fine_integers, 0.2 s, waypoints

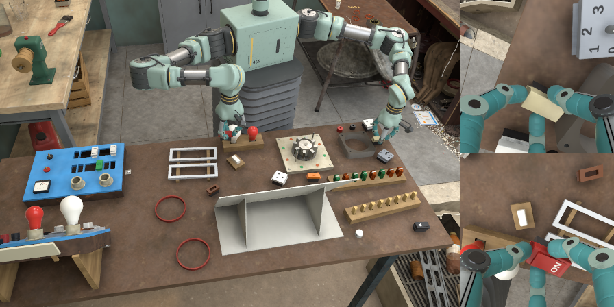R 391 -289 999, 0 0 -100, -45 -89 0, 20, tips 0 -15 146, 18 11 146, -16 10 146. L 512 353 836, 0 0 -100, 65 -76 0, 26, tips 0 21 147, 18 -10 147, -19 -11 147. Base. Camera 1257 -666 1903, -62 27 -73, 40 92 1
39144,-28857,99946,30555,-7305,23,2012,0,-1484,14580,1767,1076,14584,-1594,969,14640,51193,35344,83607,-29426,-10922,53,2614,0,2073,14701,1779,-1027,14714,-1883,-1126,14695,0,0,0

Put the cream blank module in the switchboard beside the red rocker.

39161,-28805,99941,30624,-7256,-14,524,0,-725,14244,369,480,13896,-18,380,13922,51216,35393,83625,-29426,-10919,55,723,0,1142,14274,664,-407,14159,-743,-413,14127,-4,-6,1
